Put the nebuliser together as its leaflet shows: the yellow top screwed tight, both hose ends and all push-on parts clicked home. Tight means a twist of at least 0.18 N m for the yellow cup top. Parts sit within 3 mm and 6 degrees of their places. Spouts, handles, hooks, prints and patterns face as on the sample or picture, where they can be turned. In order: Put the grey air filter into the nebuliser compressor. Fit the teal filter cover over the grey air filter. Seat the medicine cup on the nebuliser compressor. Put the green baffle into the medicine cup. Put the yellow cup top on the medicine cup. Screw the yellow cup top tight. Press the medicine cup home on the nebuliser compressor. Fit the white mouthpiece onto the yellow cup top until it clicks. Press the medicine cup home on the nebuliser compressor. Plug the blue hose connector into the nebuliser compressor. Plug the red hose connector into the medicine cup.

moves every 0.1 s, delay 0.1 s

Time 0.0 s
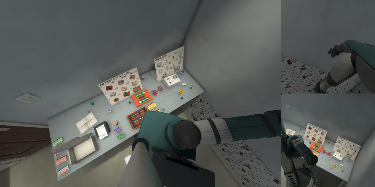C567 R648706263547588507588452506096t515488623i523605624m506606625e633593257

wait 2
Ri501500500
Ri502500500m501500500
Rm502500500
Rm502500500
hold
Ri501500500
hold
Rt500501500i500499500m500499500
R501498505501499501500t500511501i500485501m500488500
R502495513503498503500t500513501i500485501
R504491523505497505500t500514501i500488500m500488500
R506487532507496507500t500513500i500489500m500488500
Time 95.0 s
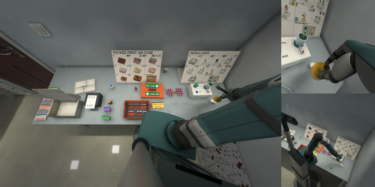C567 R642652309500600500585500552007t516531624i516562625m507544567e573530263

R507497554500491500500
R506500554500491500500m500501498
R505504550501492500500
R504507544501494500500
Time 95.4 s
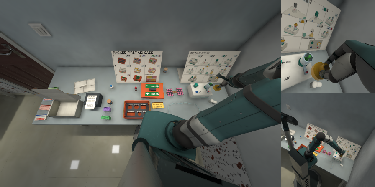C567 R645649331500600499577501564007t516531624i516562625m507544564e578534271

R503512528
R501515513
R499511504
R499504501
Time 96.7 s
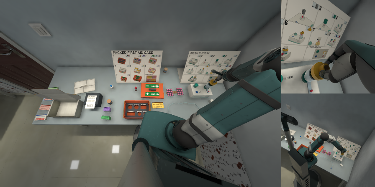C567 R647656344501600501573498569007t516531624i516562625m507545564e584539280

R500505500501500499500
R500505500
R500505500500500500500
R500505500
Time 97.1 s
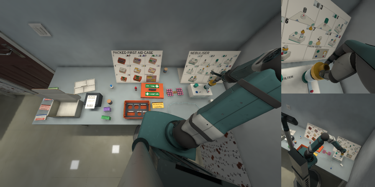C567 R647658344503600502572497569007t516531624i516562625m507545564e585540281

R501505500
R500505500
R500505500
R500505500
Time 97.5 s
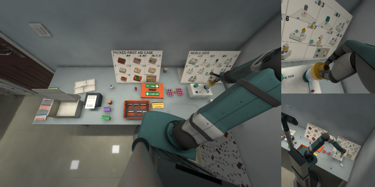C567 R647661344503600501572497569007t516531624i516562625m507545564e586541282

R500505500
R500506500
R500506499
hold
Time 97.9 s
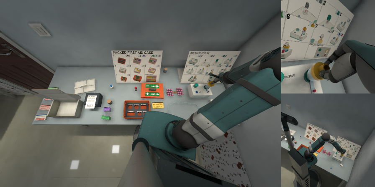C567 R647663344503600501572497569007t516531624i516562625m507545564e587542283

hold
Rt501511497i502489497m500500501
Rt500500499i500500499m500500502
Rt500495500i500505500m500500503
Rt496496500i503504500
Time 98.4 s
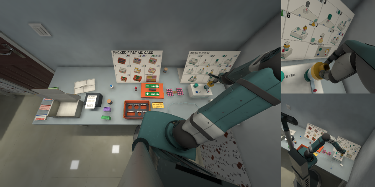C567 R647664344503600501572497569009t516530624i516564625m507545565e588543283

Rt491499500i509501500m500500502
Rt487504500i512496500m500500502
Rt488506500i511494500
Rt495508500i505493500m500500502
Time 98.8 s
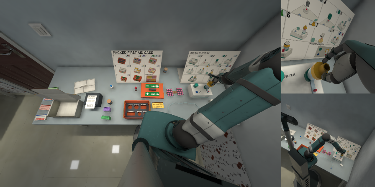C567 R647664344503600501572497569010t505530624i527564625m507545568e588543283

Rt504510499i498490498
Rt509513499i493487497
Rt511508499
hold
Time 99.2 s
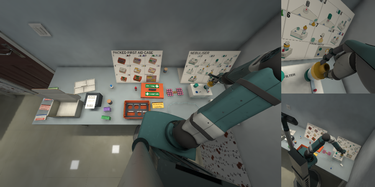C567 R647664344503600501572497569000t503536624i527557625m507545569e588543283

Rt511508498i495491496m500500501
Rt511509498i495491496
Rt511510497i494491496
Rt511511496i494490495
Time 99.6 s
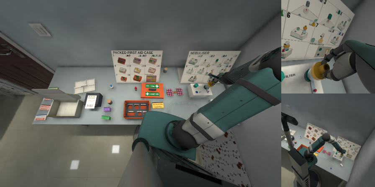C567 R647664344503600501572497569003t507533625i525559626m507545570e588543283

Rt511512496
R500500500t510513496i496488496
hold
Rt504500500i497500500
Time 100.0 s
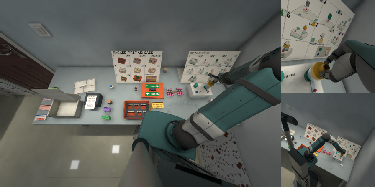C567 R647664344503600501572497569007t514531625i517562626m507545570e588543284

Rt502498499i499502499
Rt502496499i499504499
R500500500t500497500i501503500
Rt493498500i506502500
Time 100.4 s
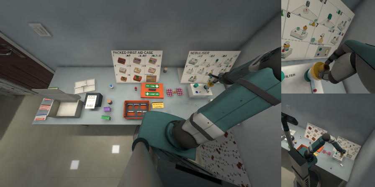C567 R647664344503600501572497569012t517528624i515565625m507545570e588543283

Rt487502500i512498500
Rt486506500i513494500
Rt491508500i508493500
Rt500510499i501491499
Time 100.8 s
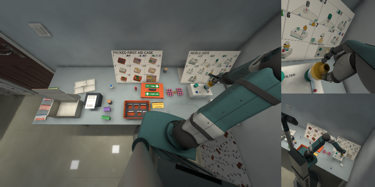C567 R647664344503600501572497569008t503530625i529563626m507545570e588543284

Rt507512498i495489497
Rt510512498i493488496
Rt511508499i495491497
Ri495492497
